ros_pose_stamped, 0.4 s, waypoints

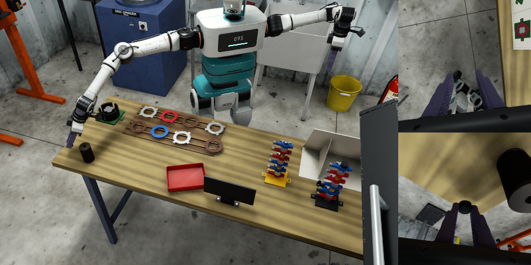R 237 -893 62, -4 -49 -87, 100 -8 0, 25. L 361 399 338, 0 0 -100, 79 -61 0, 45. Base. Camera 1447 -597 1186, -68 21 -70, 29 96 0
right_pose: {position: {x: 0.2374, y: -0.8928, z: 0.0615}, orientation: {x: 0.710, y: 0.657, z: -0.187, w: 0.173}}
right_gripper: {position: 0.0249}
left_pose: {position: {x: 0.3612, y: 0.3986, z: 0.3382}, orientation: {x: 0.898, y: 0.440, z: -0.001, w: 0.001}}
left_gripper: {position: 0.0454}
base: {forward: 0.0000, left: 0.0000, turn_left: 0.000}

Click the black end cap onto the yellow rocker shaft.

right_pose: {position: {x: 0.2705, y: -0.8314, z: 0.1491}, orientation: {x: 0.654, y: 0.710, z: -0.174, w: 0.192}}
right_gripper: {position: 0.0003}
left_pose: {position: {x: 0.3609, y: 0.3988, z: 0.3382}, orientation: {x: 0.898, y: 0.440, z: -0.001, w: 0.001}}
